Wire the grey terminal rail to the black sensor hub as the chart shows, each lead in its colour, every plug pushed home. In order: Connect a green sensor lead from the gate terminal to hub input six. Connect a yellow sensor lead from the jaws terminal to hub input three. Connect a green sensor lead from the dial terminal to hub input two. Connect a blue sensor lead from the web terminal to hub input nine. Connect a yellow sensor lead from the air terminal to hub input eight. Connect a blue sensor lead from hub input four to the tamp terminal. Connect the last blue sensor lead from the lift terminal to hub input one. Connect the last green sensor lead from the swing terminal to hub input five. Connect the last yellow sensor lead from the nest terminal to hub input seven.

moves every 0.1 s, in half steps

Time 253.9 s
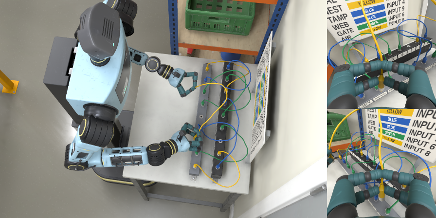C570 R519909371582533547552489415000t519495607i519506607m481511607r481489607e398890344 L518917420587523457452523415000t519504607i519495607m481489607r481511607e403882474

R563484508515538477500 L525502450485478489500
R557488508515538479500 L520506453484480492500
R552494504513540481500 L517510455484480495500
R550502501511540482500 L514516455485480496500
R549510499509540481500 L513524456485482496500
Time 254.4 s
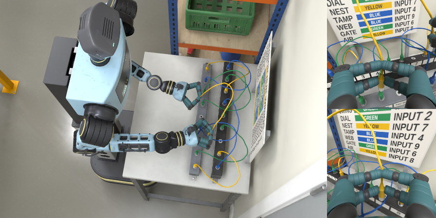C570 R534906371597513522523494403000t519495607i519505607m481511607r481489607e404892359 L523918410595512471469514406000t519504607i519495607m481489607r481511607e411887466

R549520496508540484500 L513530456485482496500
R546532496508538487500 L511538460485484496500
R539544496506536491500 L510544466485486496500
R528550494504528495500 L506546474488490497500
R518552494503520500500 L503544480492494499500
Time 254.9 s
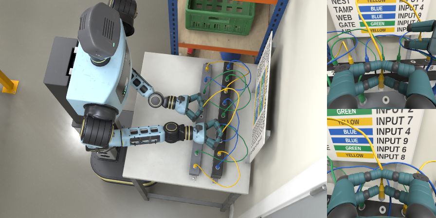C570 R544913369600503495495498400000t519495607i519505607m481511607r481489607e415895361 L526927401598506482481503402000t519504607i519495607m481489607r481511607e422892461

R510546493502514503500 L499538488494496499500
R506538495501508504500 L498528494
R500524497501504504500 L499516498
hold
L498502501
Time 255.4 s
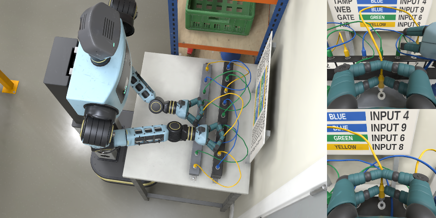C570 R546921368599505488488499401000t519495607i519505607m481511607r481489607e419895361 L526933400598505483483501401000t519504607i519495607m481489607r481511607e427894459

hold
hold
hold
L497498500
R497498500 L494498499
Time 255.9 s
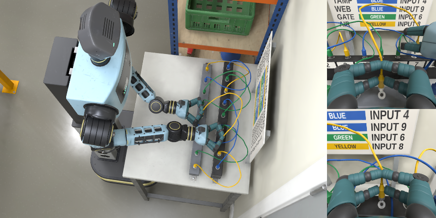C570 R546921368599506488488499401000t519495607i519505607m481511607r481489607e419895362 L526933400598505483483501401000t519504607i519495607m481489607r481511607e427894459

hold
hold
hold
hold
hold
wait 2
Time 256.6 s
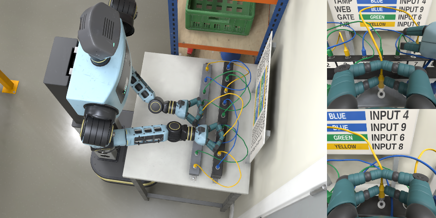C570 R545921368599506488488499401000t519495607i519505607m481511607r481489607e419895361 L526933400598505483483501401000t519504607i519495607m481489607r481511607e427894459

hold
R497506502 L499506498
R496512501 L499512498
R497514500 L500514500
R498512501 L498514501
R498510501 L498512501
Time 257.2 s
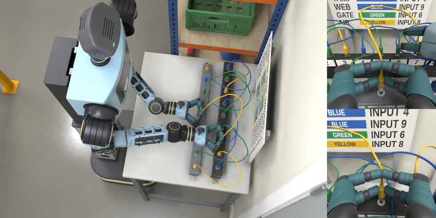C570 R545923368599506488488499401000t519495607i519505607m481511607r481489607e420896360 L526935400598505483483501401000t519504607i519495607m481489607r481511607e428894459

R498510501 L497510500
R498510501 L498508501
R498510501 L497508500
L498508501
hold
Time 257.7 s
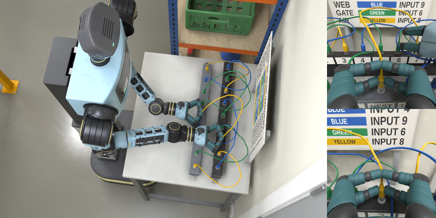C570 R545925368599506488488499401000t519495607i519505607m481511607r481489607e421896359 L526937400598505483483501401000t519504606i519495607m481489607r481511607e430894458

hold
hold
R499508498 L498508501
R499512498 L498512501
R499514498 L500514500
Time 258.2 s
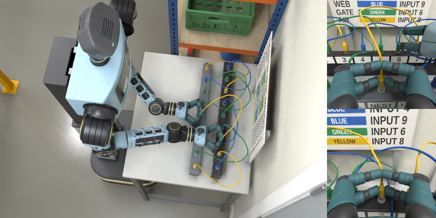C570 R545925368599506488488499401000t519495607i519505607m481511607r481489607e421896359 L526938400598505483483501401000t519504606i519495607m481489607r481511607e430894458

R500516500 L500516500
R500518500 L500516500
R500518500 L500518500
hold
L500510500
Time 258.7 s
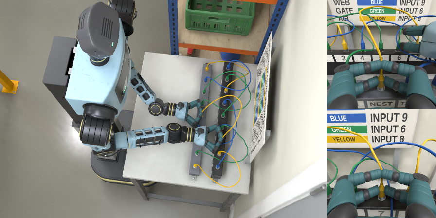C570 R545926368599506488488499401000t519495607i519505607m481511607r481489607e421896358 L526939400598505483483501401000t519504606i519495607m481489607r481511607e431895458

R500510500
hold
hold
R500506500 L500506500
R500502500i500482482 L500502500i500518482
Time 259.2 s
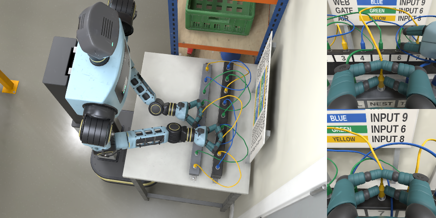C570 R545926368599506488488499401000t519495607i519505607m481511607r481489607e422896358 L526939400598505483483501401000t519504606i519495607m481489607r481511607e431895458

Rt500507493i500487488m500486488r500514488 Lt500493494i500512489m500515488r500485488
Rt500496499i500501498m500497498r500503498 Lt500505500i500499498m500504497r500497497
Rt500488502i500511502m500505502r500494502 Lt500513502i500489502m500495501r500506501
Rt500487502i500514502m500507502r500493502 Lt500514503i500487502m500493502r500507502
Rt500489502i500513503m500507502r500493502 Lt500512503i500487503m500493502r500507502
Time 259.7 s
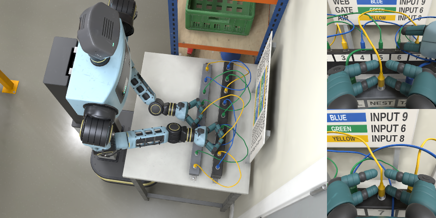C570 R545927368599506488488499401015t519484609i519515608m481516608r481484608e421896358 L526939400598505483483501401015t519517609i519485608m481484608r481516608e431895458

Rt500496501i500506502 Lt500504501i500493501
Rm500502501r500498501 Li500498500m500499500r500502500
R496498501m500500501 L496498501
R484492502500500497500i500499500m500499500r500501500 L484496505t500499500i500501500m500501500r500499500
R470486502 L472492506
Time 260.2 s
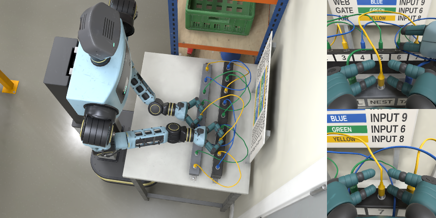C570 R544926368599506488488500401021t519482609i519518609m481518609r481482609e420896358 L525939400598505483483501401021t519518609i519481609m481482609r481518609e430895458

R455472506502498496500 L460482509e467492519
R445458506504496495500 L454476511500498500500e458490521
R439440508504494492500 L453466514500496503500e451486521
R432430505506492491500 L453460517e444482521
R416436504504492492500 L449454532500500503500
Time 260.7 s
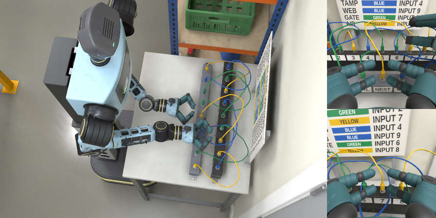C570 R530915369600502492492503400020t519482609i519518609m481518609r481482609e406893357 L515932403599507485485501401020t519518609i519482609m481482609r481518609e420892463

R398456500501494494500 L444452548501506504500
R385484495497494500500 L441454568501510504500
R380506491495494504500 L440458578501514504500
R380518488495492511500 L448464582502518506500
R386520486495490516500 L456470579501518509500
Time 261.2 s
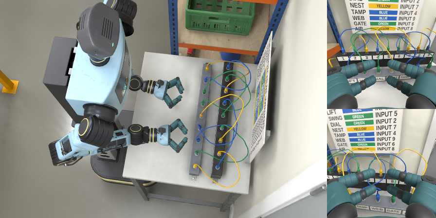C570 R504913368600507498498501400020t519482609i519518609m481518609r481482609e385882346 L502923419596513475474501403020t519518609i519482609m481482609r481518609e405882481

R396516487497488520500 L464476573503518510500
R409512487497486520500 L470480564503516510500
R429510490499488518500 L479486550503514508500
R450508492499492513500 L488490534502508506500
R474504494500496507500 L494496519501504502500
